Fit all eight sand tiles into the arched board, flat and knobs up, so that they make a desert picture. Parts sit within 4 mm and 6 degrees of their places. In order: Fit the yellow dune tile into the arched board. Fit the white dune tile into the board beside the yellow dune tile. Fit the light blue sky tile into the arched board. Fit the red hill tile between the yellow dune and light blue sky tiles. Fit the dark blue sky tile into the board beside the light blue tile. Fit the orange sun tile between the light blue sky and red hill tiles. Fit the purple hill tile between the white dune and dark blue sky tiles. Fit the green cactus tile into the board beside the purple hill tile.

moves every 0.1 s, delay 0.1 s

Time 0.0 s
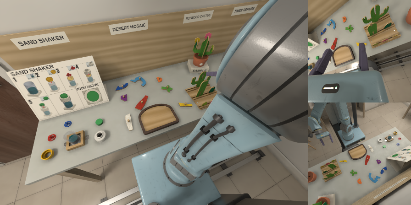C553 R575587353479561576598517513072e529517270

hold
B500503500
B500509500
B500519500
B500529500
B500538500
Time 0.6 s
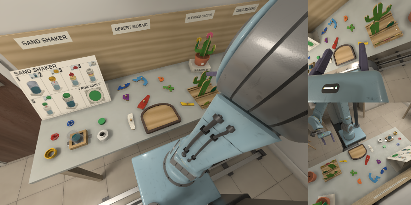C553 R574587353479561576598517513072e530517270

B500545500
B500552500
B500557500
B500561500
B500564500
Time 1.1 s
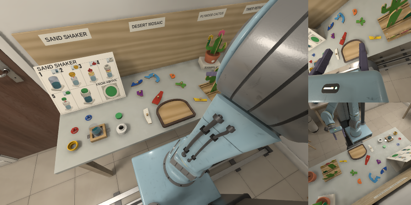C553 R575587353479561576598517513072e532517271

B500566500
B500565500
B500564500
B500561500
B500558500
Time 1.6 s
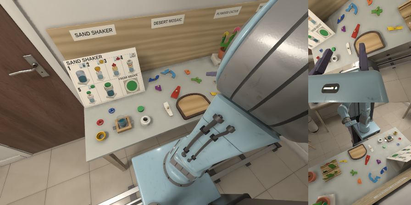C553 R575587353479561576598517513072e532517271

B500553500
B500547500
B500539501
B500531500
B500521500
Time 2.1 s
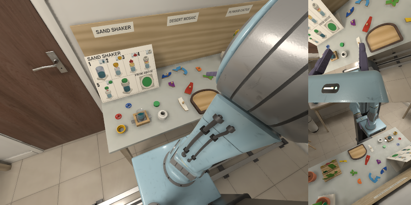C553 R575587353479561576598517513072e531517271

B500513500
hold
hold
hold
hold
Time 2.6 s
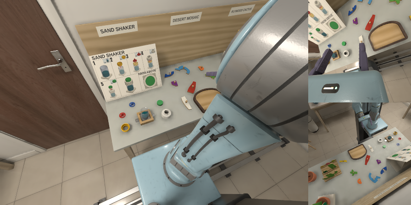C553 R575587353479561576598517513072e529517270

hold
hold
R505505503500500500460
R511510507500500500460
R519516513499500499460
R524521516498501498460
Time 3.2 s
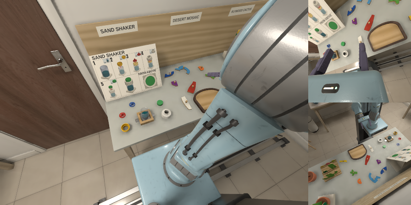C553 R577589354479561576598517513065e531517273

R530527520497501498500
R535530522497501497500
R538533524497502497500
R537533524497502497500
R536532524497502497500
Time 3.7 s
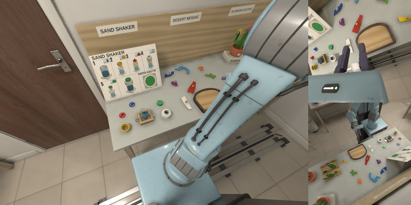C553 R594604366483566573599514510025e549520293

R537532524497502497500
R538533524497502497500
R537532524497502497500
R537531524497501496500
R538532524497501496500e530529528
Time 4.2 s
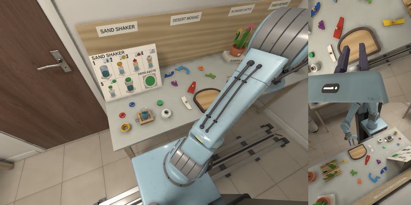C553 R615622379489571570599509506025e568532313

R538532524497502497500
R538532524497502497500
R537532525497502497500
R536531524497502497500
R531528521498501497500
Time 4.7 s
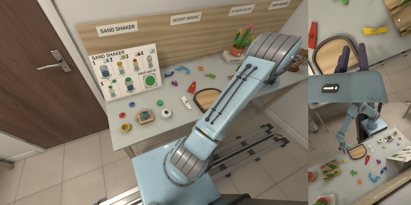C553 R635640392495576565600504503025e583550329

R524523518499501497500
R515516513499501498500
R507512510
R502508506
R500504502
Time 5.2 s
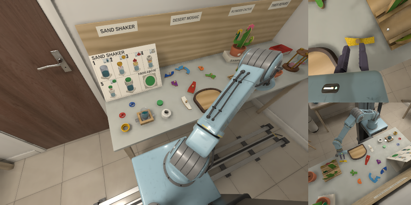C553 R647651401498578563600500502025e590564337

hold
R500500500
hold
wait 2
R500503502
R500507505
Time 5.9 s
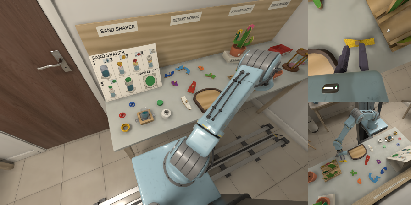C553 R647653402499578563600500502025e590565338

R500512507
R500514507
R500511505
R499508504
R500504502
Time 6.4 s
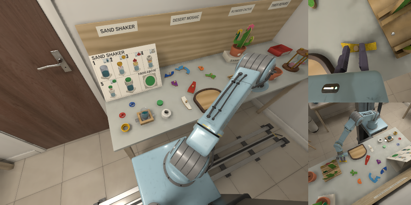C553 R647659405499578563600500502025e592569340

R500503501
hold
hold
hold
R500500500500501500485
hold
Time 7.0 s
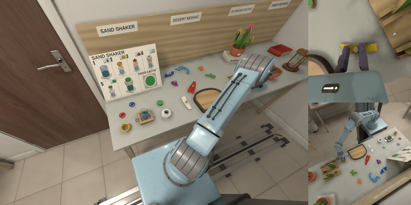C553 R647660405499578563600500502025e592570341

R500500500500500500500
hold
R500496500
R500488500500500500497
R498479498500498500500
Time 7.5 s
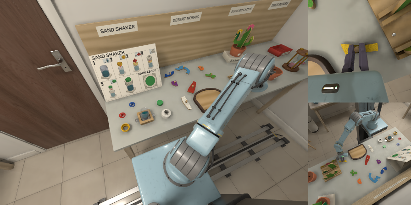C553 R647658405499578563600500501012e592570341

R494473494500495500500
R484474485500493500500
R473481473500491500500
R465489464500489500500
R461495461500488500500
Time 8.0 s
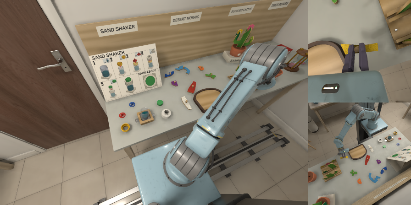C553 R638646396492578563599500513012e587558335

R461498461500488500500
R461500461499488501500
R464505464499489501500
R472511473500491501500
R483516483500493501500
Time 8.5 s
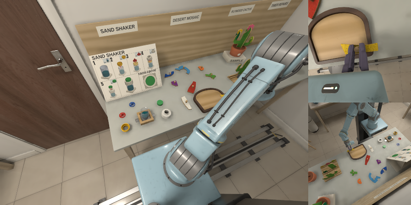C553 R618647377479578559594500534012e583545323

R493516493500496500500
R497513498e509506500
R499508499
R501504499
R500502501
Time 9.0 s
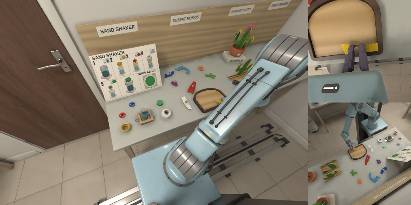C553 R615653373476577559592500538012e586547321

hold
R500500500
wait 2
R500501501
R500502501
R499502501
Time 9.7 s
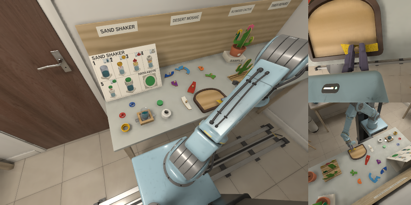C553 R615654374476578558592500538012e587547322

R499502500
R500503500
R500504500
R500505500
R500505500
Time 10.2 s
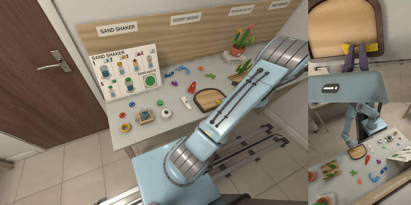C553 R614656374476578558592500538012e587548322

R502503499
R503501499
hold
R501501500
R500501500
hold
